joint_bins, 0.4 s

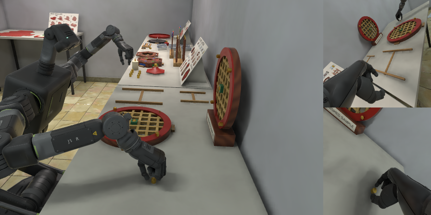R joints 122 70 -90 93 78 -63 26, 638 -409 23, 5 0 -100, 100 0 5, 12, tips 15 27 124, 15 64 126, 7 44 74, -10 40 66, -21 39 59. L joints 123 100 -63 99 122 -90 -31, 402 473 154, 13 -11 -99, -75 64 -17, 27, tips 15 -18 124, 15 -76 125, 6 -44 74, -10 -40 66, -22 -39 60. Torso joints 72. Base. Camera 669 -1014 547, -2 91 -42, 100 4 4

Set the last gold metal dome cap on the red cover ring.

126 128 128 128 127 130 129 8 128 131 128 129 122 129 128 128 128 128 128 128 128 128 128 128 128 128 128 128 128 128 71 128 128 128 128 128 128 128 128 128 128 128 128 128 128 128 128 128 128 128
